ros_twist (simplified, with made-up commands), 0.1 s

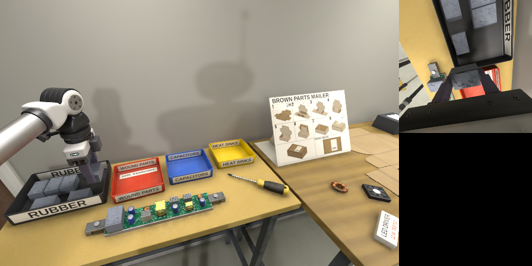R 715 214 965, 0 -1 -100, 100 9 0, 57. Base. Camera 258 -19 1338, 84 -18 -51, -21 -98 0

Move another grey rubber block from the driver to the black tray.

twist: {linear: {x: 0.169, y: 0.162, z: -0.052}, angular: {x: 0.01, y: 0.02, z: 0.04}}
gripper: {position: 0.047}
cmd_vel: {linear: {x: 0.000, y: 0.000}, angular: {z: 0.00}}
